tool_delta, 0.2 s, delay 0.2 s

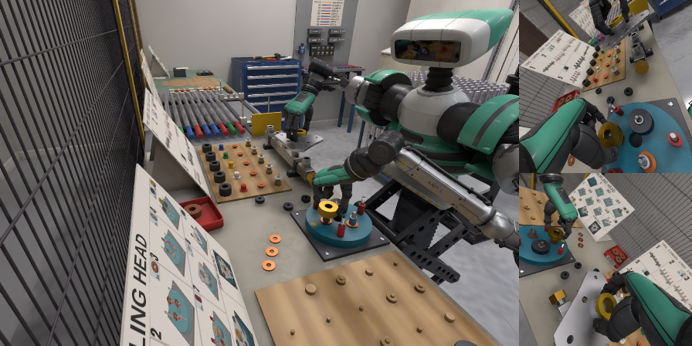R 134 324 847, 0 100 -1, -70 0 -71, 39, tips 15 19 124, 23 73 125, 7 74 125, -10 43 55, -22 42 51. L 178 402 567, 0 100 0, 75 0 -66, 29, tips 15 -16 124, 14 -74 125, 6 -45 62, -10 -43 56, -22 -42 51. Base. Camera 480, 1 48 88, 100 -1 0

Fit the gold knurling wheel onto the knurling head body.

R500500499500500500485t503533490i499482495m500484495r500500500l500500500 L501500509500500500484t501479496i503521495m500500500r500501500l500500500 B500500500
